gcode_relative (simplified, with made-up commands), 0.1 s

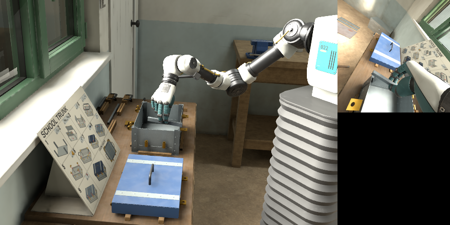R 529 -354 166, 5 2 -100, 83 56 5, 4, tips 15 38 124, 24 56 126, 6 57 125, -10 38 59, -21 38 54. Base. Camera 1339 761 765, -55 -74 -38, -81 58 4

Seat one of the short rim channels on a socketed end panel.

G91 G1 X7.0 Y-2.2 Z-2.4 A0.3 B0.0 C3.1 S0.0
